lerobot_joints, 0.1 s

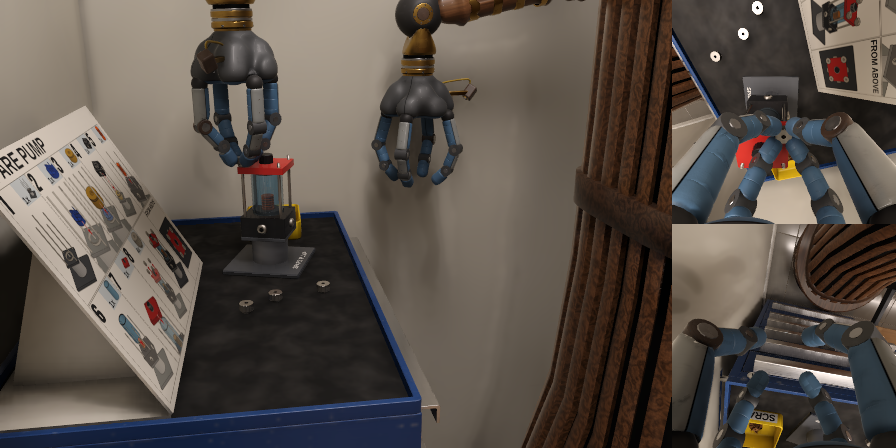R joints -9 -44 15 121 10 -78 -61, 201 -330 103, 0 0 -100, 54 84 0, 62, tips 0 -40 179, 41 0 179, -1 41 178, -40 0 179. L joints 2 61 -109 81 63 -69 -64, 516 -161 188, 0 0 -100, 89 46 0, 14, tips 0 16 179, 17 0 178, 0 -17 178, -17 0 178. Torso joints 845. Base. Camera 490 804 382, -11 -94 -31, -99 13 -2
{"right_j1.pos": -9.3, "right_j2.pos": -44.1, "right_j3.pos": 14.6, "right_j4.pos": 120.8, "right_j5.pos": 10.3, "right_j6.pos": -77.7, "right_j7.pos": -60.9, "right_grip.pos": 32, "right_thumb_x.pos": 0.0, "right_thumb_y.pos": -40.5, "right_thumb_z.pos": 178.8, "right_index_x.pos": 40.7, "right_index_y.pos": -0.2, "right_index_z.pos": 179.4, "right_middle_x.pos": -0.5, "right_middle_y.pos": 40.9, "right_middle_z.pos": 178.4, "right_ring_x.pos": -40.2, "right_ring_y.pos": 0.0, "right_ring_z.pos": 179.2, "left_j1.pos": 2.4, "left_j2.pos": 61.3, "left_j3.pos": -108.8, "left_j4.pos": 81.0, "left_j5.pos": 62.5, "left_j6.pos": -69.4, "left_j7.pos": -63.9, "left_grip.pos": 7, "left_thumb_x.pos": 0.0, "left_thumb_y.pos": 16.3, "left_thumb_z.pos": 178.6, "left_index_x.pos": 17.1, "left_index_y.pos": 0.0, "left_index_z.pos": 178.1, "left_middle_x.pos": -0.3, "left_middle_y.pos": -16.9, "left_middle_z.pos": 178.2, "left_ring_x.pos": -16.5, "left_ring_y.pos": 0.1, "left_ring_z.pos": 178.3, "t1.pos": 845.2, "forward.pos": 0.0, "left.pos": 0.0, "turn_left.pos": 0.0}

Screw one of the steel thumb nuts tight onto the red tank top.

{"right_j1.pos": -9.3, "right_j2.pos": -44.1, "right_j3.pos": 14.6, "right_j4.pos": 120.8, "right_j5.pos": 10.4, "right_j6.pos": -77.7, "right_j7.pos": -60.9, "right_grip.pos": 32, "right_thumb_x.pos": 0.0, "right_thumb_y.pos": -40.6, "right_thumb_z.pos": 178.8, "right_index_x.pos": 40.8, "right_index_y.pos": -0.2, "right_index_z.pos": 179.4, "right_middle_x.pos": -0.5, "right_middle_y.pos": 41.0, "right_middle_z.pos": 178.4, "right_ring_x.pos": -40.3, "right_ring_y.pos": 0.0, "right_ring_z.pos": 179.1, "left_j1.pos": 1.3, "left_j2.pos": 63.7, "left_j3.pos": -111.6, "left_j4.pos": 81.1, "left_j5.pos": 65.1, "left_j6.pos": -66.9, "left_j7.pos": -86.9, "left_grip.pos": 0, "left_thumb_x.pos": 0.0, "left_thumb_y.pos": 6.6, "left_thumb_z.pos": 173.3, "left_index_x.pos": 4.4, "left_index_y.pos": 2.6, "left_index_z.pos": 171.0, "left_middle_x.pos": 1.3, "left_middle_y.pos": -3.3, "left_middle_z.pos": 170.4, "left_ring_x.pos": -2.7, "left_ring_y.pos": -3.1, "left_ring_z.pos": 170.4, "t1.pos": 845.1, "forward.pos": 0.0, "left.pos": 0.1, "turn_left.pos": 0.0}
